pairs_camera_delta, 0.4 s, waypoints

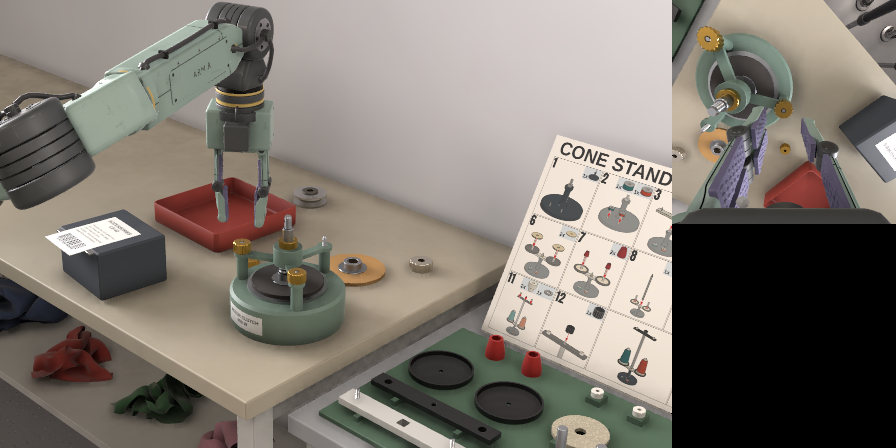R -128 -22 1524, -2 91 42, -100 -4 3, 37. Base. Camera 1571, 2 -91 -42

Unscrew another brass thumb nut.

position x=+0 y=+12 z=-2 rotation rx=-0.1 ry=+6.0 rz=+2.7 | base forward=+0 left=+0 turn_left=+0.0
